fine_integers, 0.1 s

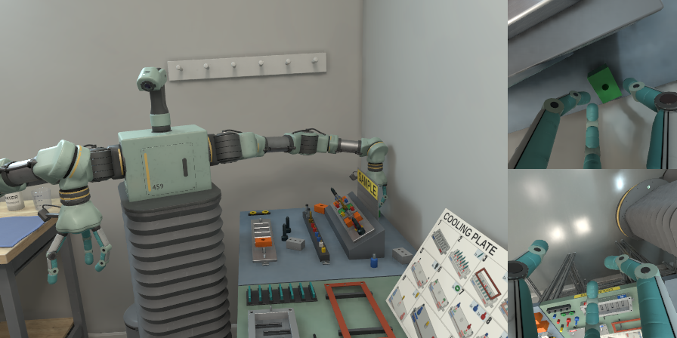R 481 -260 1090, 0 1 -100, -41 91 1, 72, tips 0 -76 147, 24 14 147, -24 14 146. L 79 825 912, 0 -1 -100, -98 21 -1, 37, tips 0 56 147, 10 -6 147, -10 -6 147. Base. Camera 1400 -195 1502, -91 34 -25, 36 93 -6
48066,-25959,109043,6651,-30693,-92,7215,0,-7556,14661,2448,1431,14651,-2447,1423,14650,7932,82534,91217,19796,-24390,119,3738,0,5624,14651,1043,-577,14691,-1042,-577,14691,0,0,0

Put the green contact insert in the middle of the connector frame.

48066,-25943,109046,6654,-30697,-118,7211,0,-7594,14582,2461,1427,14646,-2460,1421,14644,8018,82847,90155,19803,-24397,99,3730,0,5653,14624,1038,-566,14693,-1038,-567,14694,0,0,0
